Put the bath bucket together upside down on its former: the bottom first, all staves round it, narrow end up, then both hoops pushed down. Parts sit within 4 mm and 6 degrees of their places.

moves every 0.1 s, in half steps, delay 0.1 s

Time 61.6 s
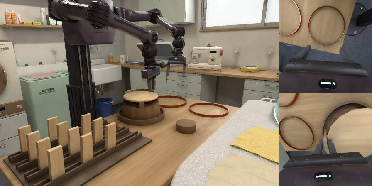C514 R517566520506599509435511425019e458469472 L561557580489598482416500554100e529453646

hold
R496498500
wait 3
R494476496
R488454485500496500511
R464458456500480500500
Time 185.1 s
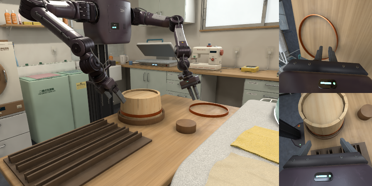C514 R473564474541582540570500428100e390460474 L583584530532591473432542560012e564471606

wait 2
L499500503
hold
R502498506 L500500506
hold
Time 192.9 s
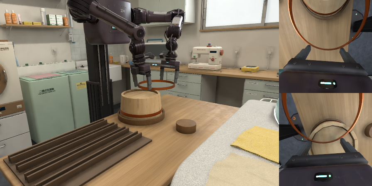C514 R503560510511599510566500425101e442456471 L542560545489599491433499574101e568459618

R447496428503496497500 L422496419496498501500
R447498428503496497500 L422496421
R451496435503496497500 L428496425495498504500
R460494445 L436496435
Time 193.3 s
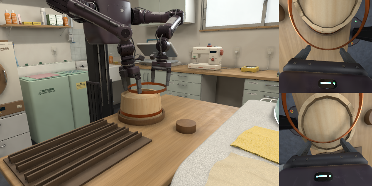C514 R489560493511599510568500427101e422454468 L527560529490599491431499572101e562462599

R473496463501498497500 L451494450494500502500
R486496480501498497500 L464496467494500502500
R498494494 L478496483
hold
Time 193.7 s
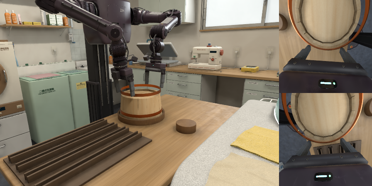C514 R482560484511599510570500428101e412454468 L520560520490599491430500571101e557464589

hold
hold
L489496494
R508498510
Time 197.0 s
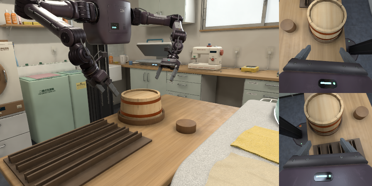C514 R467554468543581541570500428100e383458478 L535554535458581459431500572100e568466633

R502498506 L502500506
R502498506
hold
hold
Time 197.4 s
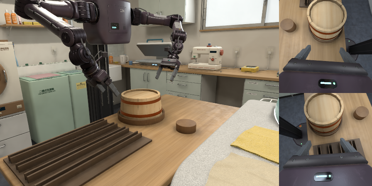C514 R467554468542581541570500428100e383458478 L535554535458581459431500572100e568466633

hold
hold
hold
hold
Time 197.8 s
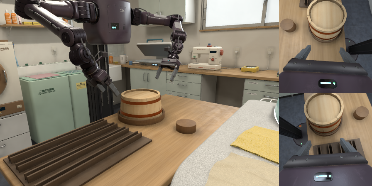C514 R467554468542581541570500428100e383458478 L535554536458581459431500572100e568466633

hold
hold
hold
hold
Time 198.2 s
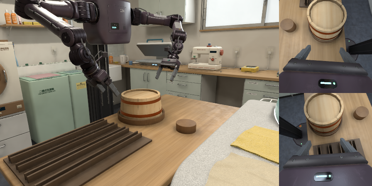C514 R467554468542581541570500428100e383458478 L535554536458581459431500572100e568466633

done
